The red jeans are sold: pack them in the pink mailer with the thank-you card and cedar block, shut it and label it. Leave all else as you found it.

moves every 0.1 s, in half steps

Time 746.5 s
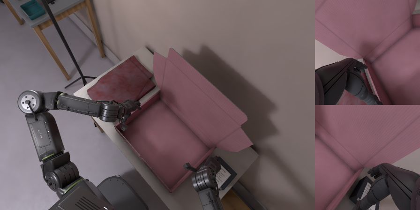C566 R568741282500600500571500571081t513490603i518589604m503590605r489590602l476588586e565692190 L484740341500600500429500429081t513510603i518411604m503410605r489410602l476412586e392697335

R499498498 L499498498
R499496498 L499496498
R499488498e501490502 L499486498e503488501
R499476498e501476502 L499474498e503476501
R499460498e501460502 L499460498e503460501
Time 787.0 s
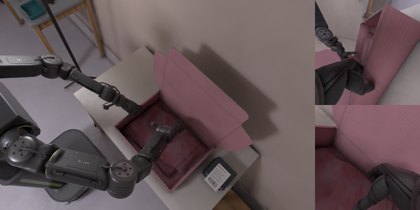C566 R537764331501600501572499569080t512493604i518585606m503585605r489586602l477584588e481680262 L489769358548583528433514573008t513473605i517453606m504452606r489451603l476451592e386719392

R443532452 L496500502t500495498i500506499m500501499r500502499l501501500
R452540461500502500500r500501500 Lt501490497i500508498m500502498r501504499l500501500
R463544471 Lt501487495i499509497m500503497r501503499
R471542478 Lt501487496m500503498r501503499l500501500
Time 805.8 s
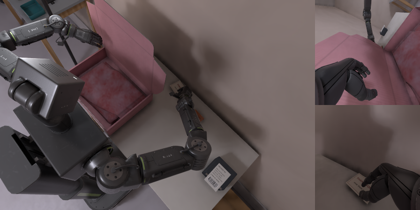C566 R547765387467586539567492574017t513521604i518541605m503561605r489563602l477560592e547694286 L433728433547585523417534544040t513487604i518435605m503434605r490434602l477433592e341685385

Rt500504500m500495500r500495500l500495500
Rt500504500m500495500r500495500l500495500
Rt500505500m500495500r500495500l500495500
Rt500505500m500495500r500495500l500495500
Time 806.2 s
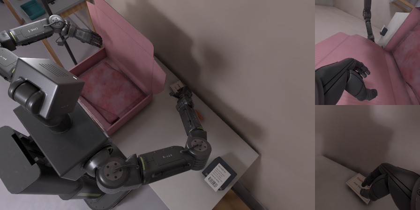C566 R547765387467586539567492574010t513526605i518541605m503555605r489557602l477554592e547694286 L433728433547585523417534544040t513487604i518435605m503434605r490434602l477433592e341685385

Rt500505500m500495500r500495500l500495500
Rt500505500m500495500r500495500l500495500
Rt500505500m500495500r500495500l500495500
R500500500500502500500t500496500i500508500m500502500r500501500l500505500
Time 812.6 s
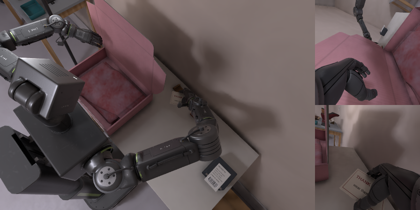C566 R546754369466594509511494599070t513498605i517583606m503578605r490577602l477578590e548665290 L433728433547585523417534544040t513487604i518435605m503434605r490434602l477433592e341685385

R482474436498452501500e509486464
R473476435500452500500e508488467
R464482435500452500500e509494460
R454484434500452500500e509498460
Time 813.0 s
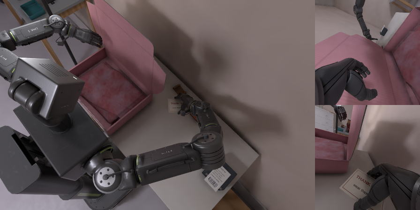C566 R541751358466594500484494598070t513498605i517583606m503578605r490577602l477578590e550662283 L433728433547585523417534544040t513487604i518435605m503434605r490434602l477433592e341685385

R440490438500454500500e509504460
R426492445500456500500e507508470
R412496457500458500500e506514477
R401498471500462500500e505516487
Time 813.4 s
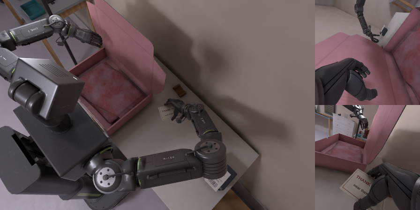C566 R531750350467594492462495592070t513498605i517583606m503578605r490577602l477578590e551663277 L433728433547585523417534544040t513487604i518435605m503434605r490434602l477433592e341685385

R392500484500468500500e503520501
R383498498500472500500i501500500r499498501e498516523
R377498512501476502500
R369498520501478502500
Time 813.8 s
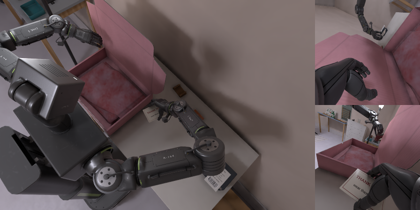C566 R509750349469594485445495583070t513498605i518583606m503578605r489576603l477578590e551665279 L433728433547585523417534544040t513487604i518435605m503434605r490434602l477433592e341685386

R368498525501480502500
R367498528500480500500i499500500r500500499
R367498528500480500500
R367498528501480502500
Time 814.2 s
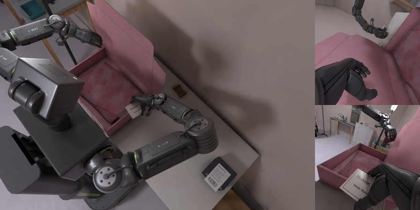C566 R487750355472594481435495576070t513498605i517584606m503578605r489577602l477578590e546663295 L433728433547585523417534544040t513487604i518435605m503434605r490434602l477433592e341685386

R368500527501480502500t500506500r500498500
R373504527501482502500
R383512524500484500500
R397522522501486502500
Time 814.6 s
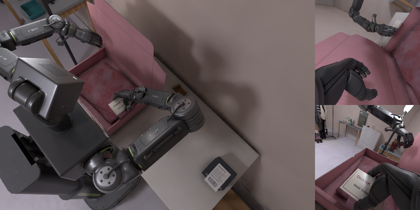C566 R466751359473594478427495569070t513498604i517584606m503579605r489576602l477578590e535663312 L433728433547585523417534544040t513487604i518435605m503434605r490434602l477433592e341685385

R412536517501488502500
R433550513501490502500
R451560509e468566538
R469570504502496499500e481576520 Le501498502
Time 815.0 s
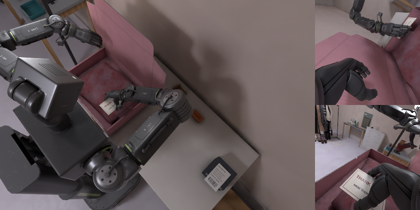C566 R454759362474594476424495564070t513498604i517584606m503579605r489576602l477578590e527670322 L433728433547585523417534544040t513487604i518435605m503434605r490434602l477433592e341685386

R485576501e494586505
R495576498t498506501r501499501l499499501e498586496
R499568498e500576491
R498552496
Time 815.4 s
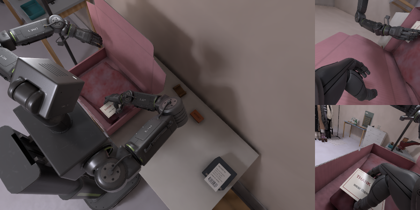C566 R453772362474594477423495564070t512498605i517584606m503579605r489577603l476579590e527684322 L433728433547585523417534544040t513487604i518435605m503434605r490434602l477433592e341685386

Rr501499500l500501500
R501512497l501500500
hold
Rt499503500m500499500r500499500
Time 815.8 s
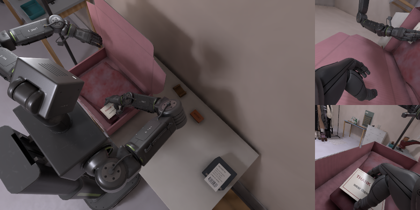C566 R453775362474594477423495564070t512498605i517584606m503579605r490577602l477579590e526688322 L433728433547585523417534544040t513487604i518435605m503434605r490434602l477433592e341685386

Rt500501500m500499500r499500500l499500500
Rt500499500i500501500m500501500r500501500l499501500
Rt500499500i500502499m500502500r500502500l499502499
Rt500498500m500503500r500503500
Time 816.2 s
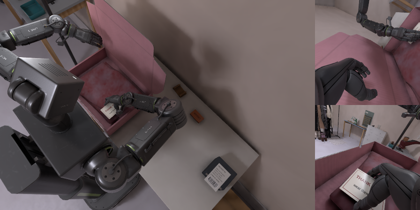C566 R453775362474594477423495564073t512496604i517583606m503580605r490578603l476580590e526688322 L433728433547585523417534544040t513487604i518435605m503434605r490434602l477433592e341685386

Rt500498500m500503500r500503500l500503499
Rt500494499i500504499m500509500r500510500l500507497
Ri500506498l500507496
Rr500507500
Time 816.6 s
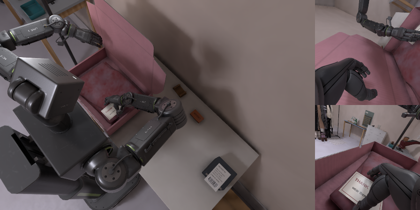C566 R453775362474594477423495564081t512490603i517586605m503588605r489588603l477586587e526688322 L433728433547585523417534544040t513487604i518435605m503434605r490434602l477433592e341685386

hold
Rl500502499
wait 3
Rr500500499
hold
hold
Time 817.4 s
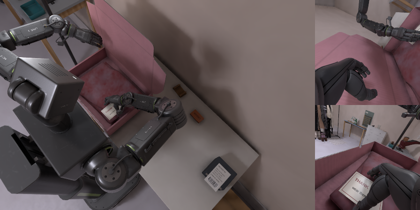C566 R453775362474594477423495564081t512490603i517586605m503589605r489589602l477588586e526688322 L433728433547585523417534544040t513487604i518435605m503434605r490434602l477433592e341685386

hold
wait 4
R499454498
R501412497
R513390494500506500500
